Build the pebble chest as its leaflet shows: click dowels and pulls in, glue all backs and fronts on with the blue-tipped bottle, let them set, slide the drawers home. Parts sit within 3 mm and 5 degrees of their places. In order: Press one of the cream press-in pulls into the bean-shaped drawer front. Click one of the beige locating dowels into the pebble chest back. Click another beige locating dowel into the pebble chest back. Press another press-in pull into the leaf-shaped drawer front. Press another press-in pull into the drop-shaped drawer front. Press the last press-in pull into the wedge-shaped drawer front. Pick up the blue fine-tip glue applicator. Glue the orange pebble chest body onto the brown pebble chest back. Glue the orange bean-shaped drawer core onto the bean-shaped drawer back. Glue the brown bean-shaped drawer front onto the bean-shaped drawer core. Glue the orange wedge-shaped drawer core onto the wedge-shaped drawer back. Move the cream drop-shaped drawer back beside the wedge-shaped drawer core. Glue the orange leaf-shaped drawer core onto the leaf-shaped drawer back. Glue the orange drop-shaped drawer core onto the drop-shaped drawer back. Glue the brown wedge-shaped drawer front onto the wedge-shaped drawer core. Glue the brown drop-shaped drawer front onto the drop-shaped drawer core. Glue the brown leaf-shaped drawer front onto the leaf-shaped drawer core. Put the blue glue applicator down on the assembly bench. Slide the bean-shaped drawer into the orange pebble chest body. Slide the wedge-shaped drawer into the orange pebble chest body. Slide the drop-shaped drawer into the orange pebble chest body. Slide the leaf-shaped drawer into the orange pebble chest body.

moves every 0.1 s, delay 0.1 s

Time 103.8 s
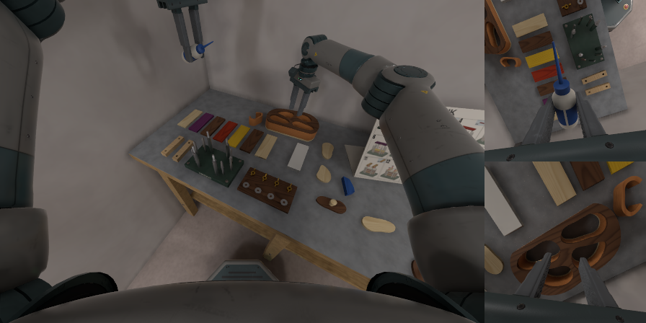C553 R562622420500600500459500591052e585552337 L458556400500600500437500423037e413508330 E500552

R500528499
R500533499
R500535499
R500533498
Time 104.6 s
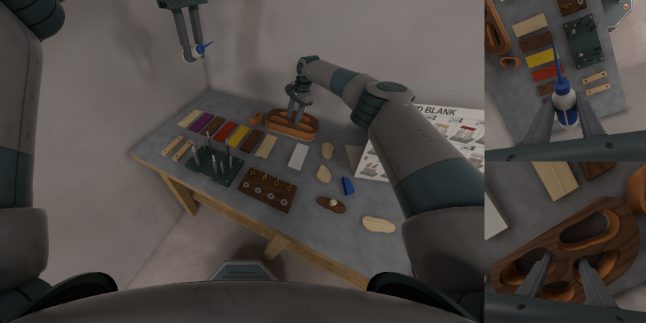C553 R562640420500600500459500591052e582562337 L458556400500600500437500423037e413508330 E500552

hold
hold
R500499497500500500460
R500499498500500500460
R500499498500500500460
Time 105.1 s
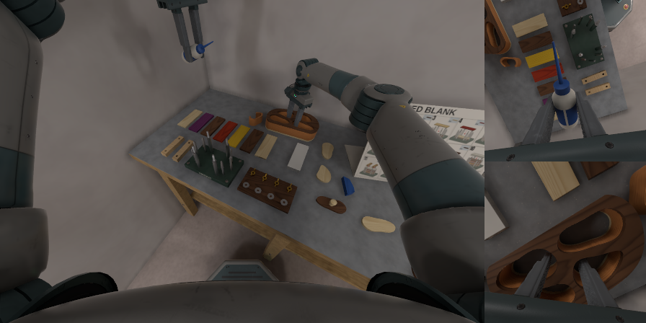C553 R562640420500600500459500591052e582562337 L458556400500600500437500423037e413508330 E500552

R500499498500500500490
R500499498500500500490
R500499498500499500490
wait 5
R500488498
R499476498
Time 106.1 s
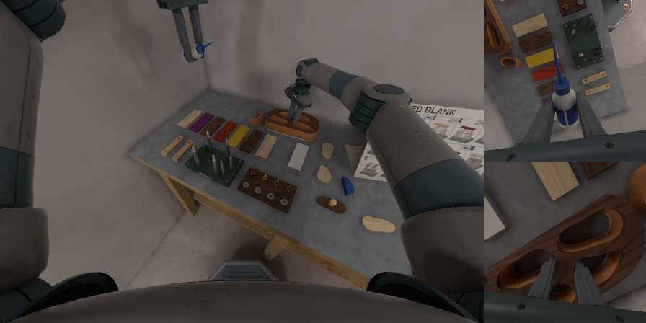C553 R562640420500600500460500592031e582563337 L458556400500600500437500423037e413508330 E500552

R498461496500498500500
R494447494501498500500
R489434489501495500500
R484430485501493500500
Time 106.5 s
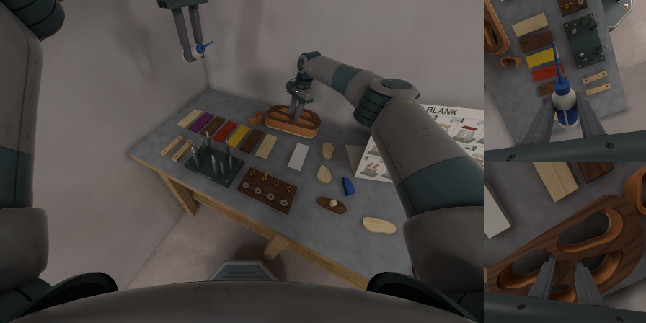C553 R562633419500600499458501591031e584558336 L458556400500600499437499423037e413508329 E500552

R479428482501491500500
R478430480500490500500
R476431479500489500500
R476430479500488500500
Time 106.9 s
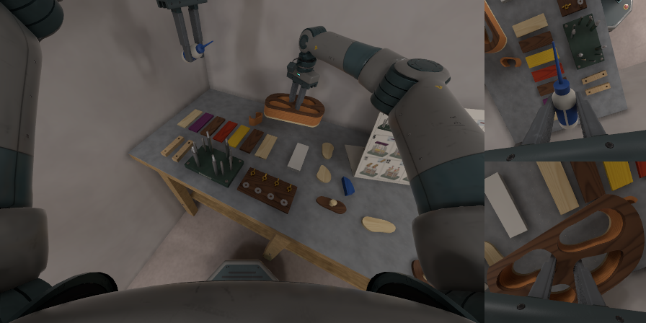C553 R556613415500600500451500587031e588547335 L458556400500600499437500423037e413508329 E500552

R475429479500488500500
R475429478500488501500
R475429479500489501500
R475430479501489500500 L499498497
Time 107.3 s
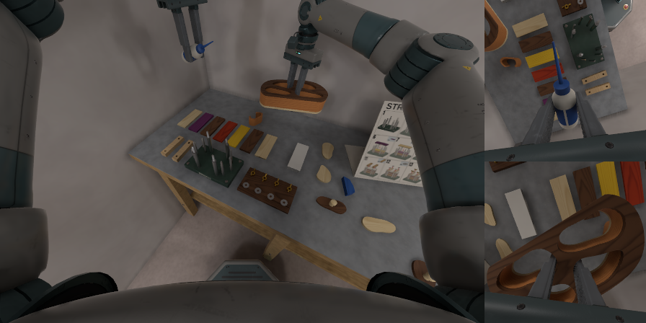C553 R549593409500600500440501580031e588536334 L458556400500600499437500423037e413508329 E500552

R475430479501489500500
R476431479501489500500
R478436480500489500500e478464494
R480443482500491500500e478463492
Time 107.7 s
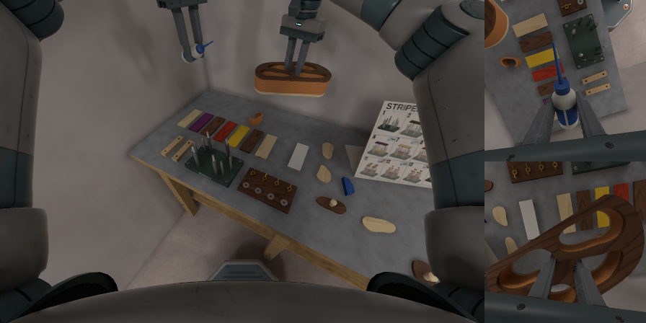C553 R542572403500600500430500572031e585525332 L458556400500600499437500423037e413508329 E500552

R484456486500493500500e480469493
R489467489e484479495
R494479493500497500500e488489498
Re492496500
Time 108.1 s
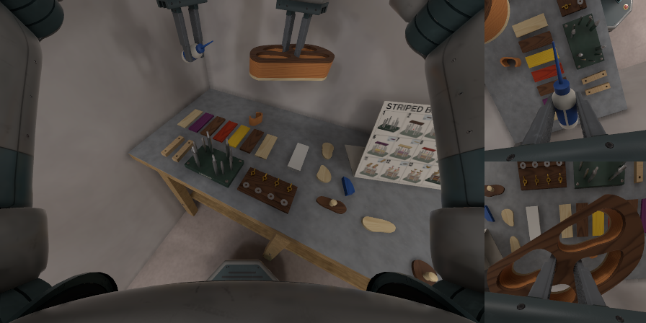C553 R536558399500600500424500565031e581515330 L458556400500600500437500423037e413508330 E500552

hold
R500495498501500500500
hold
hold
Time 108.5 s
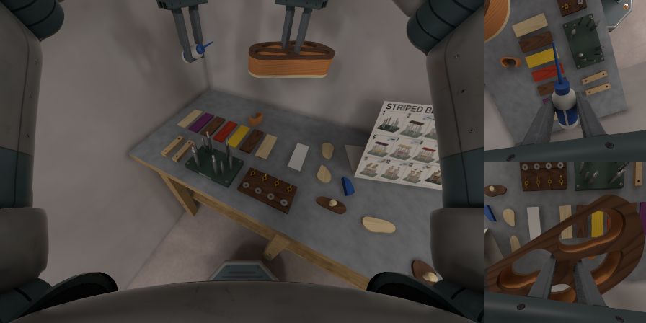C553 R536557399500600499423500564031e580514330 L458556400500600499437500423037e413508329 E500552

hold
B500498497
B499492486
B498483471
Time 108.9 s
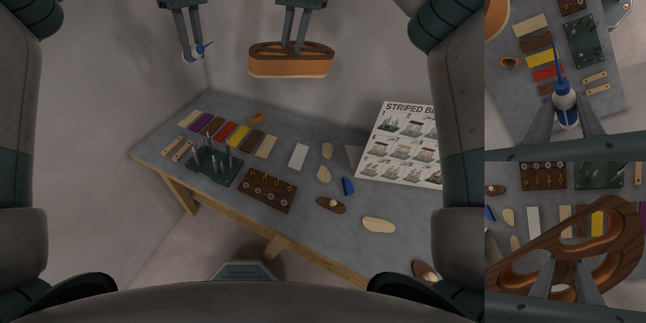C553 R536557399500600500423500564031e581514330 L458556400500600500437500423037e413508329 E500552

B496473455
B494465443
B493460433
B492457427
